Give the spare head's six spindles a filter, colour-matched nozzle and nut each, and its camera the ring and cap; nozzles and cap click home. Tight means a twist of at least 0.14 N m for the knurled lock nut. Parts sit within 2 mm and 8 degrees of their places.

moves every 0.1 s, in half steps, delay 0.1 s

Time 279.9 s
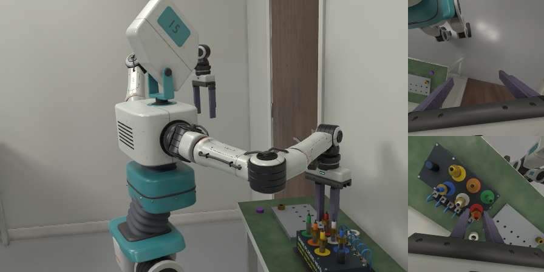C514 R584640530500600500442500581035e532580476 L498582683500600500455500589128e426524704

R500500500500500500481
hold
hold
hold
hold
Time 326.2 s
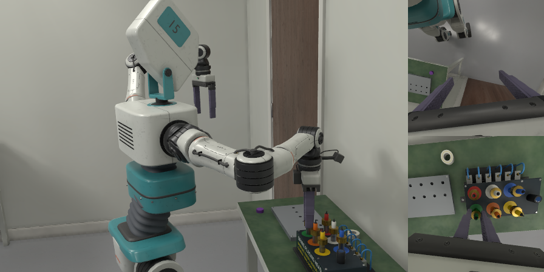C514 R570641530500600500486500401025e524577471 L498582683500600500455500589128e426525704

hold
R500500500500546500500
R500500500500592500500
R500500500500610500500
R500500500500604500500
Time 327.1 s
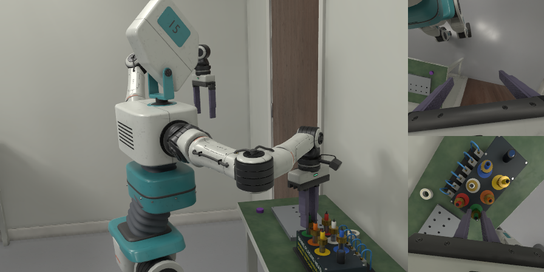C514 R570641530500600500418500443026e524577471 L498582683500600500455500589128e426525704

R500500500500502500511
hold
hold
hold
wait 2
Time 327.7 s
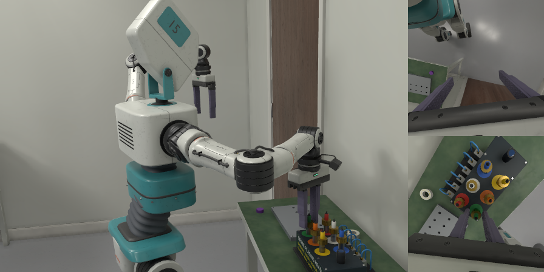C514 R570641530500600500418500443037e524577471 L498582683500600500455500589128e426525704

hold
hold
R500486500
R500468500
R500452498
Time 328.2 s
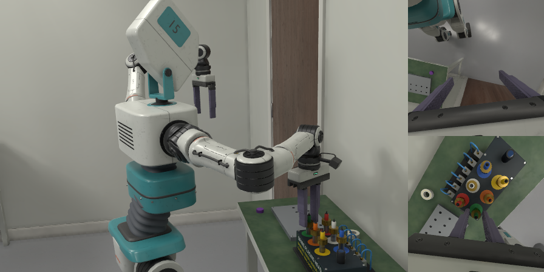C514 R570638530500600500417500444037e524577471 L498582683500600500455500589128e426525704

R504446502500502500517
R522454512500508502500
R546470524500516502500e558566548
R568492540500520500500e570554566
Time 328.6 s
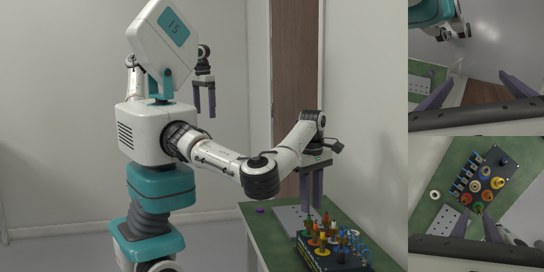C514 R574628531500600501415500447037e528582473 L498582683500600500455500589128e426525704

R582506550498520500500e570530570
R584522550498518500500e562506566
R584534548500518498500e550496558
R582548546500520498500e542500556
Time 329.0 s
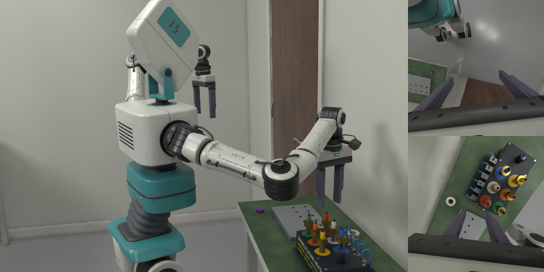C514 R591630542499600500408499460054e542589488 L498582683500600500455500589128e426525704

R578558542500520498500
R572566540500520498500
R562568536500520496500
R546564526500520496500
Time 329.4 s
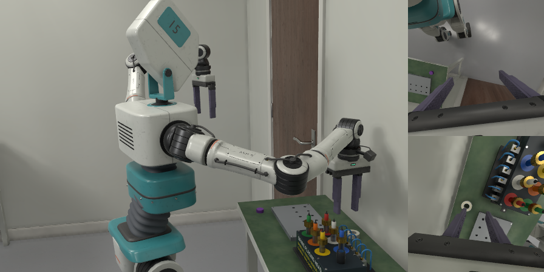C514 R607643551498600500403498474054e551591502 L498582683500600500455500589128e426525704

R532558516500520498500
R518544508500520498500
R510528504500518498500
R504512500500512498500
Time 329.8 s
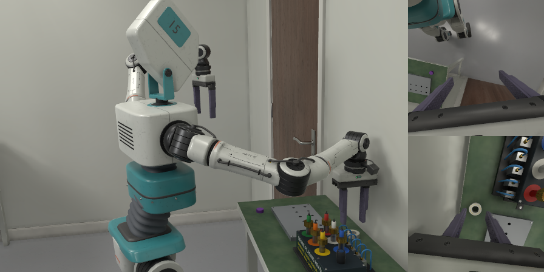C514 R613653554499600500401499489054e554595509 L498582683500600500455500589128e426525704

hold
hold
hold
R500508500
R500518500
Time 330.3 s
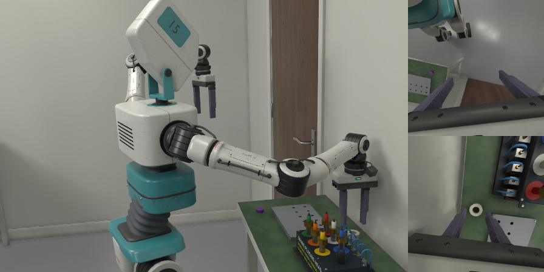C514 R613654554500600500400500493054e553595509 L498582683500600500455500589128e426525704

R500526500
R500532500
R500532500
R500530500
